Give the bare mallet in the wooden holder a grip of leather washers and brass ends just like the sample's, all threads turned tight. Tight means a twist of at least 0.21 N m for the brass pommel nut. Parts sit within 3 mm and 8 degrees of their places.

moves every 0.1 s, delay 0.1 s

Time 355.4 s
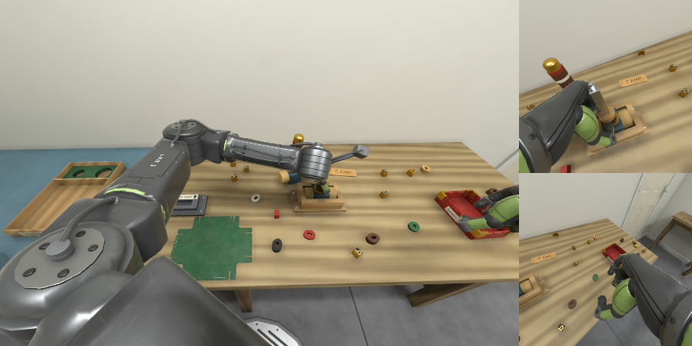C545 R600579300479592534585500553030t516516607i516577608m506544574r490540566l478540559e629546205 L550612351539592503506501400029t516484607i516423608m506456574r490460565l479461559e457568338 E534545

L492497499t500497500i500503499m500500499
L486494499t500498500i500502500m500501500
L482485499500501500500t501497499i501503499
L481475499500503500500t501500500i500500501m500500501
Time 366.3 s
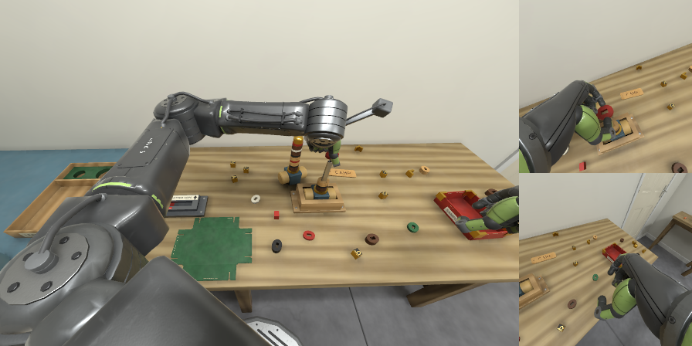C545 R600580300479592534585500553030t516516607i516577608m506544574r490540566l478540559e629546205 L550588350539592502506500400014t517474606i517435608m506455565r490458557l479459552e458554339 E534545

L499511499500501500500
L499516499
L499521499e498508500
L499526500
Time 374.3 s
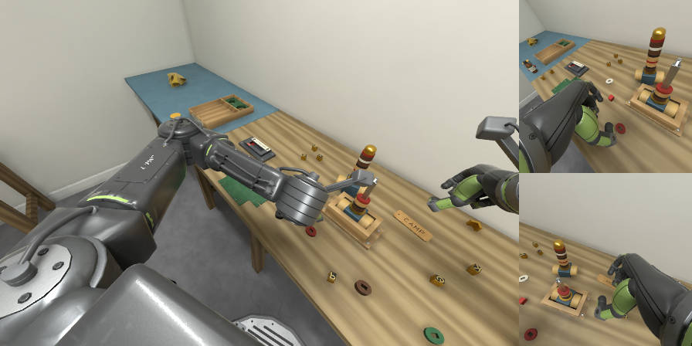C546 R588580314474592530576500565030t516516607i516577608m506544574r490540566l478540559e631546225 L530603322538592507520500402029t516484607i516422607m506457574r490460566l479461560e452565332 E525546

E360515
E350516
E350516
E362515
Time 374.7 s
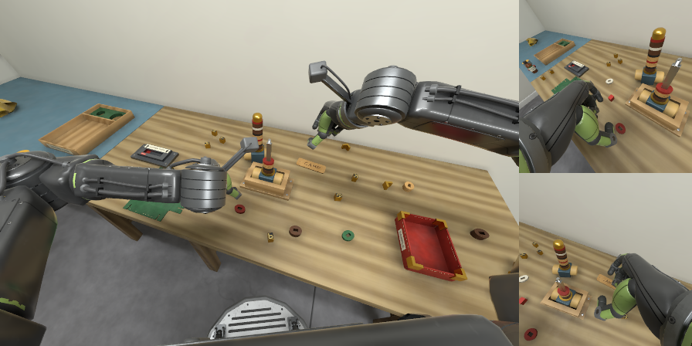C550 R523578349462592510525500597030t516516607i516577608m506544574r490540566l478540559e609545300 L471602322527592528572500431029t516484607i516422607m506457574r490460566l479461560e401563286 E490550

E383512
E412509
E446506
hold
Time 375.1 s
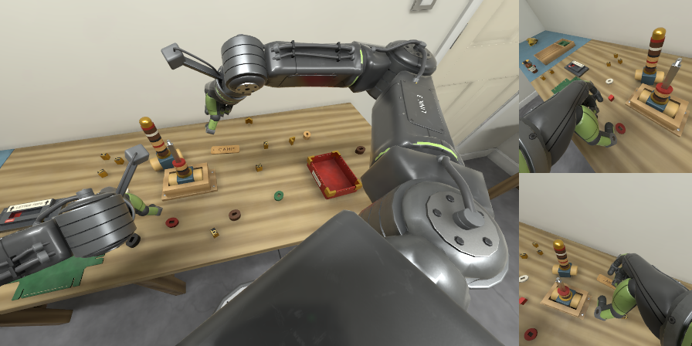C553 R463577345462592491476500597030t516516607i516577608m506544574r490540566l478540559e562543342 L430601297511592537596500473029t516484607i516422607m506457574r490460566l479461560e386562232 E462553

hold
hold
hold
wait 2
R508502505500504500500t500502500i500498500 L489491496500502500500
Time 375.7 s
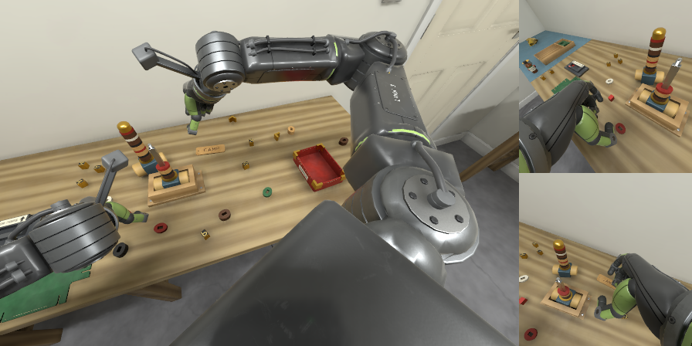C553 R456577343462592489471500596030t516516607i516577608m506544574r490540566l478540559e555543346 L426601293509592538598500479029t516484607i516422607m506457574r490460566l479461560e386562225 E459553

R517506511500508500500t500503500i500497499m500500499 L477483493500503500500
R524510515500512500500t500502500i500499500m499500500 L468476490500505500500
R527512518500514500500m500500501 L462472489501506500500
R528513520500516500500m500500501 L458470489501507500500
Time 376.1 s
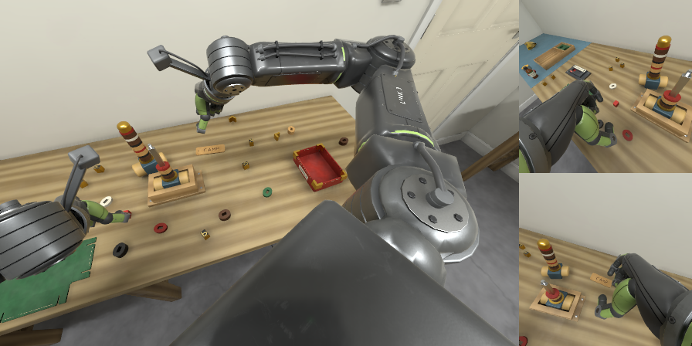C553 R463580348461592493481500598026t516518607i516575607m506544574r490540566l478540559e560545345 L417594291510592537597499474029t516484607i516422607m506457574r490460566l479461560e382558215 E459553

R528513520501517499500 L457470489500507500500e493482451
R528513520500518499500 L460472489500506501500
R528513521500518500500 L465475490501505501500
R529514521500517500500 L475482493500503500500
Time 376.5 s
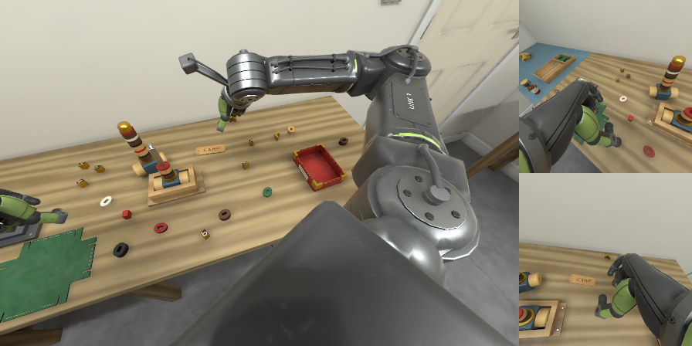C553 R475586358461592503507500600026t516518607i516576608m506544575r490540566l478540559e568548343 L399582286514592536594500465029t516484607i516422607m506457574r490460566l479461560e379551194 E459553

R529514520500517500500 L485488496500502500500
R529514520500518499500e509502497 L493495498
R528514520501518499500e508502496 L498498499
R527514521501518500500e507502497
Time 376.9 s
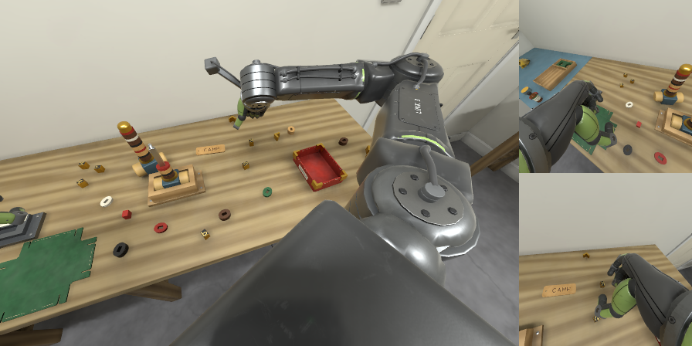C553 R487593368463592513533500594026t516518607i516576608m506544575r490540566l478540559e573550340 L391577284515592536592500461029t516484607i516422607m506457574r490460566l479461560e379549187 E459553

R527515520500517500500
R528515520500517500500
R528516519500518500500
R527516519500518500500
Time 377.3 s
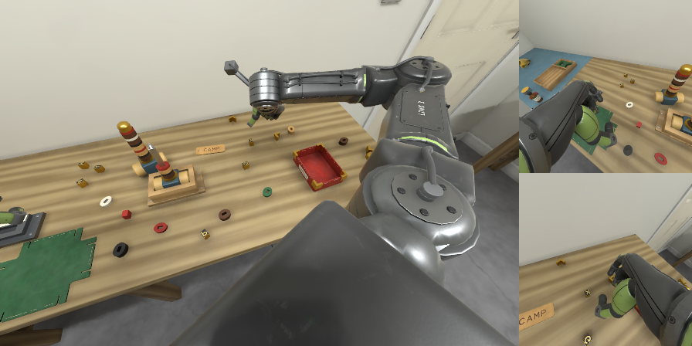C553 R500599378467592522557500582026t516518607i516576608m506544575r490540566l478540559e577551338 L391576284515592536592500461029t516484607i516422607m506457574r490460566l479461560e379549187 E459553

R527516520500518499500
R527516519500517499500
R526517519500517500500
R526518519500518500500
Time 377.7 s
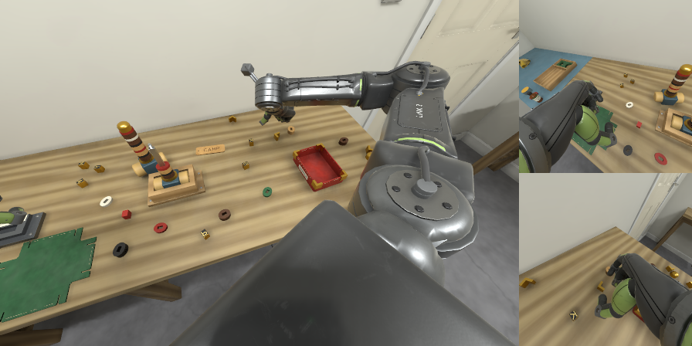C553 R512607387475592530577500564026t516518607i516576608m506544575r490540566l478540559e577553338 L391577284515592536592500461029t516484607i516422607m506457574r490460566l479461560e379549187 E459553

R525518518501517500500
R524519517501517500500e492503504
R523521517500517500500
R520521515500515500500
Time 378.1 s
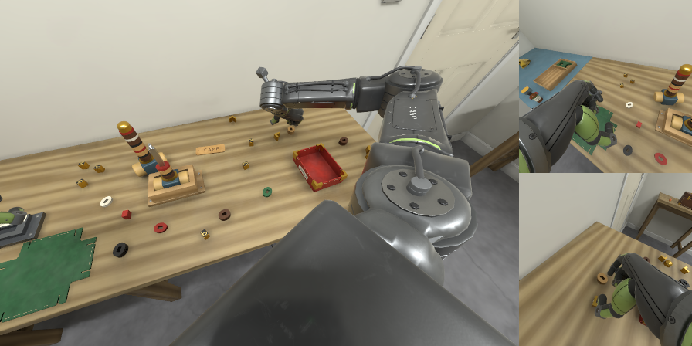C553 R523616396483592535591500542026t516518607i516576608m506544575r490540566l478540559e575555339 L391577284515592536592500461029t516484607i516422607m506457574r490460566l479461560e379549187 E459553

R517521511500513499500
R513518508500510500500
R508514505500506500500
R505509502500503500500
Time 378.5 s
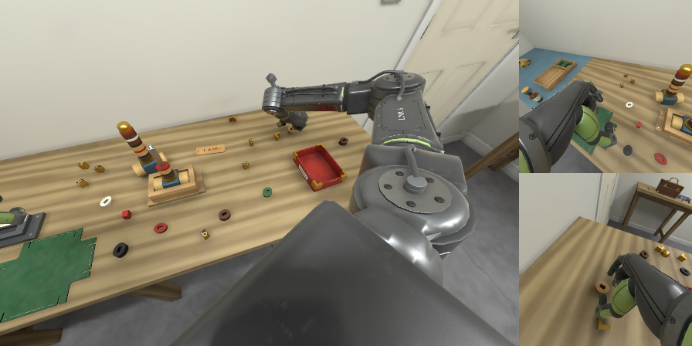C553 R531626402491592538597500523026t516518607i516576608m506544575r490540566l478540559e571558340 L391577284515592536592500461029t516484607i516422607m506457574r490460566l479461560e379549187 E459553

R502505501
hold
hold
hold
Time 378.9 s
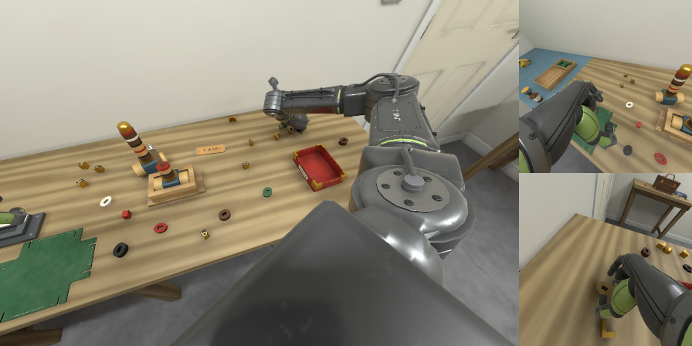C553 R532629403492592538598500520026t516518607i516576608m506544575r490540566l478540559e570560341 L391577284515592536592500461029t516484607i516422607m506457574r490460566l479461560e379549187 E459553

hold
hold
R499498498 L500500498
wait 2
R500498499
hold
R500499499
